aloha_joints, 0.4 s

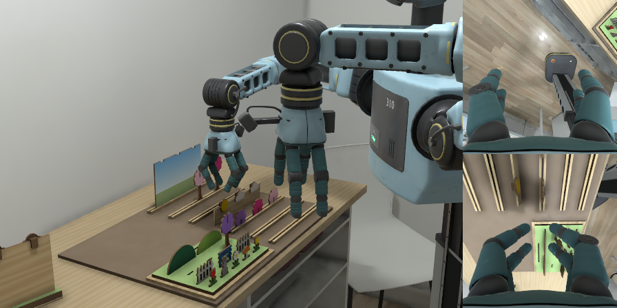R joints 98 68 -101 118 -88 84 86, 418 -265 148, -1 3 -100, -79 61 2, 28, tips 18 -22 131, 19 22 131, -19 22 131, -19 -22 131. L joints 0 124 20 119 -51 89 -56, 363 305 335, 0 0 -100, 0 -100 0, 112, tips 19 66 131, 19 -66 131, -19 -66 131, -19 66 131. Torso joints 745. Base. Camera 569 1188 676, -11 -95 -30, -99 12 -1
[0.002, 2.163, 0.343, 2.069, -0.894, 1.550, -0.975, 1.00, 0.019, 0.066, 0.131, 0.019, -0.066, 0.131, -0.019, -0.066, 0.131, -0.019, 0.066, 0.131, 1.708, 1.195, -1.771, 2.052, -1.537, 1.464, 1.506, 0.25, 0.018, -0.022, 0.131, 0.019, 0.022, 0.131, -0.019, 0.022, 0.131, -0.019, -0.022, 0.131, 0.745, 0.000, 0.000, 0.000]

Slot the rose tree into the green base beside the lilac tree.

[0.000, 2.165, 0.344, 2.068, -0.894, 1.549, -0.975, 1.00, 0.019, 0.066, 0.131, 0.019, -0.066, 0.131, -0.019, -0.066, 0.131, -0.019, 0.066, 0.131, 1.702, 1.454, -1.742, 1.932, -1.555, 1.519, 1.141, 0.25, 0.018, -0.022, 0.131, 0.019, 0.022, 0.132, -0.019, 0.022, 0.131, -0.019, -0.022, 0.131, 0.745, 0.000, 0.000, 0.000]
